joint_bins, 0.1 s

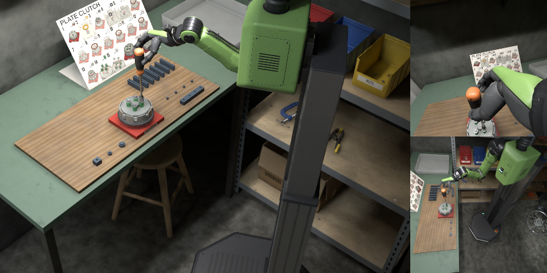R joints -3 17 133 -78 77, 496 -218 1163, 54 40 -74, 60 -80 1, 53, tips 15 12 124, 23 80 125, 6 80 125, -10 41 62. Torso joints 928. Base. Camera -8 1325 2317, 12 -72 -69, -98 -20 4

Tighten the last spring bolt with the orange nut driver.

128 128 128 128 128 142 128 129 128 129 128 128 128 128 128 128 128 128 128 128 128 128
